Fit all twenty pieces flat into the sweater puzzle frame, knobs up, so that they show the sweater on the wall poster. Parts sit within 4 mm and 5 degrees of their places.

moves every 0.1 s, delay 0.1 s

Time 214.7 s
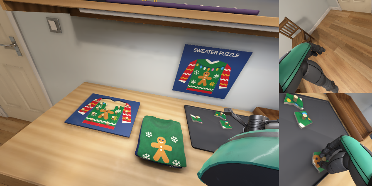C533 R627614327500600500592500539006t515534625i524554626m507556626r490540566l479539560e613504260 L358580205500600500585500448096t515512623i521394624m504394625r487393622l472396602e426588152 E466527

R498476500500499500500t500504499r500500497
R488466503500496500500
R475463509500492500500t500504499l500501499
R458469515500487500500
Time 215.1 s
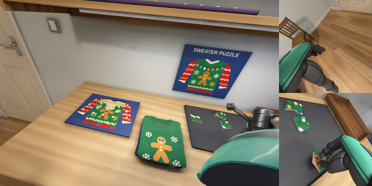C533 R624605327500600500591500541005t515536625i524555626m507556626r491540563l479539557e610499256 L358580205500600500585501448096t515512623i521394624m504394625r487393622l472396602e426588152 E466527

R446479520500483501500
R439488522500481501500
R437493523500480500500
R437497523500480500500
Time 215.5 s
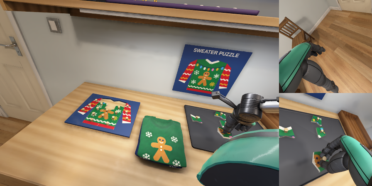C533 R603595335500600500580500561005t515536625i524555626m507556625r491540562l479540556e609496257 L358580205500600500585500448096t515512623i521394624m504394625r487393622l472396602e427588152 E466527

R437499523500480501500
R437499522500480501500
R437499522500480500500
R437500523500481500500
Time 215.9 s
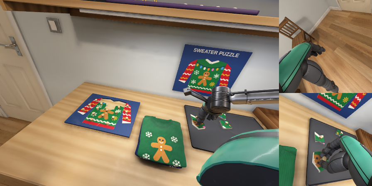C533 R576594345500600499558500581005t515536625i524555626m507556625r491540562l479540556e611502270 L358580205500600500585500448096t515512623i521394624m504394625r487393622l472396602e426588152 E466527

R438500523500481501500
R438499523500480501500
R437499522501480501500
R437500522501480501500
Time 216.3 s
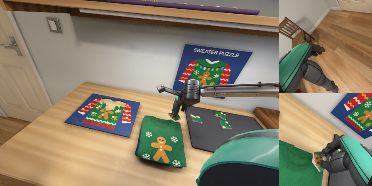C533 R550594355501600499532501595005t515536625i524555626m507556625r491540562l479540556e610518289 L358580205500600500585500448096t515512623i521394624m504394625r487393622l472396602e426588152 E466527

R437499523501480501500
R438499523501481500500
R437500523501481500500e460556532
R437500523501480501500
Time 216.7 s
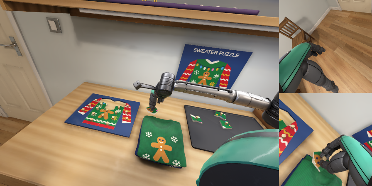C533 R523594365501600499503501600005t515536625i524555626m507556625r491540562l479540556e600544306 L358580205500600500585500448096t515512623i521394624m504394625r487393622l472396602e426588152 E466527

R436499522501480501500
R437501522501480500500
R437503522501480500500
R440507522501481501500
